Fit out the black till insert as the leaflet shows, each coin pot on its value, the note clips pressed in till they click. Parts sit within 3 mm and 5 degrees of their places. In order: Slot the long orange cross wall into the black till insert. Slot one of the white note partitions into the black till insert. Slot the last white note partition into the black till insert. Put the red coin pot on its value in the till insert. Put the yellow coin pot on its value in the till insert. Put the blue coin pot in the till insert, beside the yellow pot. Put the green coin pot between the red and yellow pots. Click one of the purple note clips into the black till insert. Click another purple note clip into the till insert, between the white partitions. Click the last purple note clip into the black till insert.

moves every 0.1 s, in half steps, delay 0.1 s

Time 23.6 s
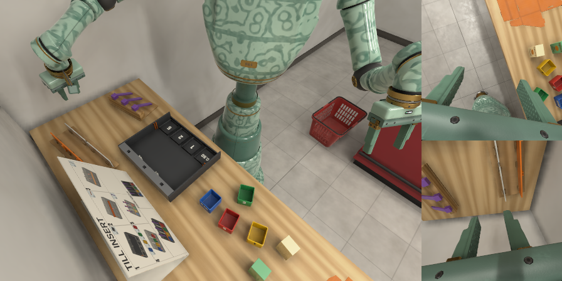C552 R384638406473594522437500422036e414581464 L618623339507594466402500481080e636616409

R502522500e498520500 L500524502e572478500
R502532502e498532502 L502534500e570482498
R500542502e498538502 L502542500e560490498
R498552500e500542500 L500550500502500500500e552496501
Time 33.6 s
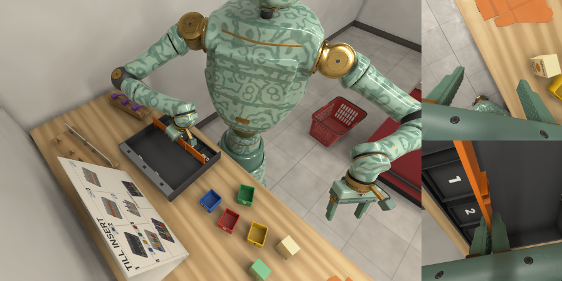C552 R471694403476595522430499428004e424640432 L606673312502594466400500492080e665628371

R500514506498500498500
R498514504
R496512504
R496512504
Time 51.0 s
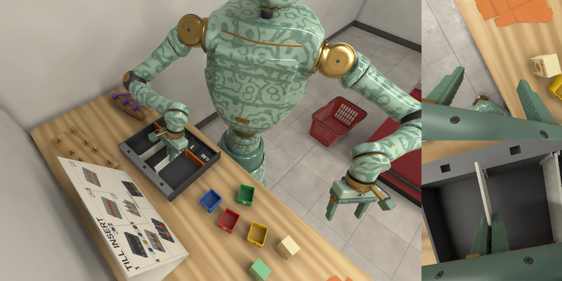C552 R466697378481596478428501569003e428653444 L606673312502594466400500492080e665628371

R496510498
R500514500
R500520502496500504500
R502524502492500506500
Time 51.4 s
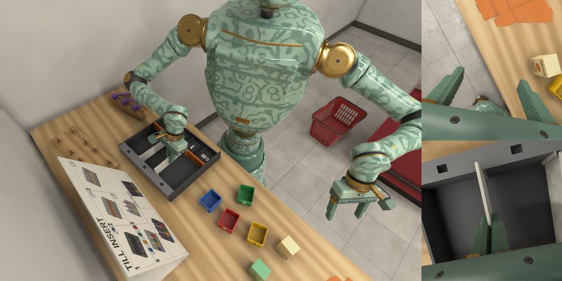C552 R466701378480595477428501569003e429654445 L606673312502594466400500492080e665628371

R502528502494500506500
R502530502
R500526502498500502500
R500522502
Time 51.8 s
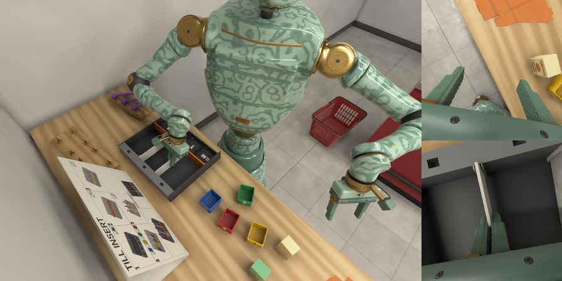C552 R466707378477594475428501569003e431657447 L606673312502594466400500492080e665628371

R500512502
hold
hold
R500504500500500500517
hold
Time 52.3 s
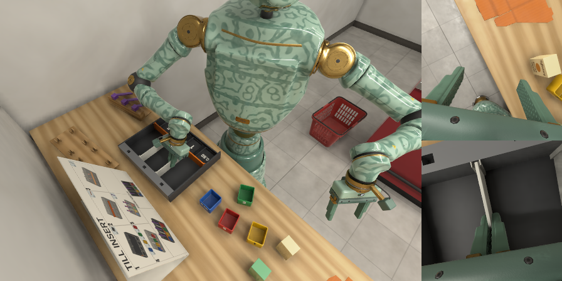C552 R466708378477594474428501569011e431657447 L606673312502594466400500492080e665628371

R500502500
hold
R500494502
R500480502
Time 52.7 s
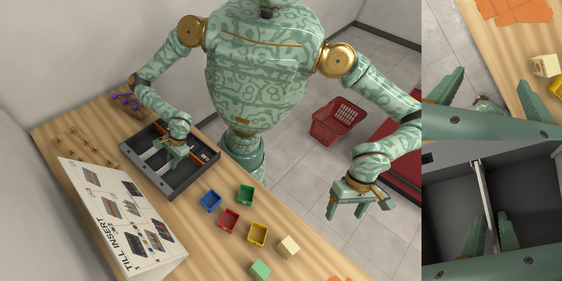C552 R466708378477594474428501569020e431657447 L606673312502594466400500492080e665628371

R502462498
R508438494
R518420484500498500500
R545436459500494500500
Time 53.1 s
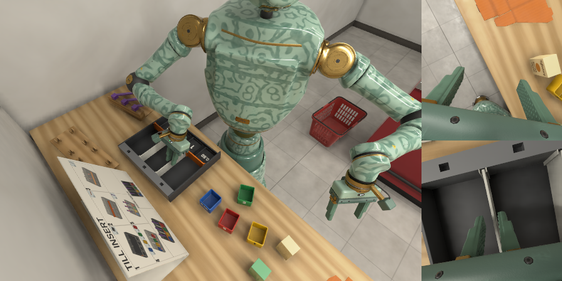C552 R468696377477594474427501569020e430655442 L606672312502594466400500492080e665628371

R574462434502492500500
R590484421502490500500
R592494419500490500540
R592498421498490500540
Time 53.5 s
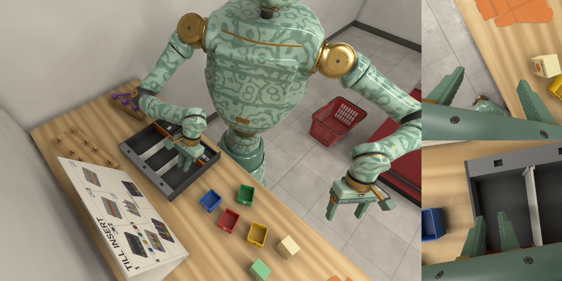C552 R485691361479594474423500564037e443658420 L606673312502594466400500492080e665628371

R592498421498488500540
R592500421498488500520
R594500419498488500500
R594500419498488500500
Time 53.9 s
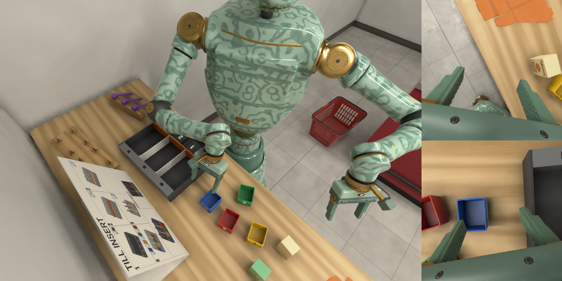C552 R502691345480594472418500558080e457658408 L606673312502594466400500492080e665628371

R592500421500490498500
R580502428498490498500
R568508436498490498500
R541518455
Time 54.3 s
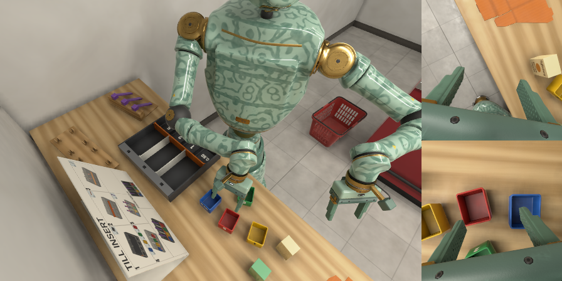C552 R523692327483594471414500551080e481651393 L606673312502594466400500492080e665628371

R513524476
R500518490498498500500
R498508498498498500500
hold
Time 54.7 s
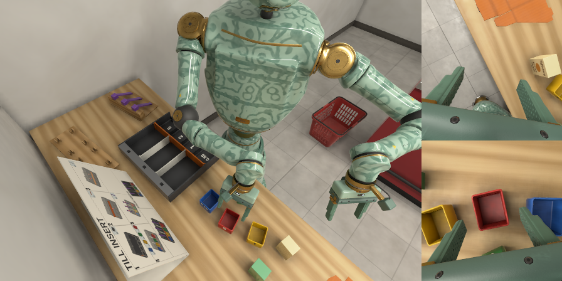C552 R524695324483594470413500550080e484650392 L606673312502594466400500492080e665628371

hold
R498516496
R496532492500500498500
R496540490
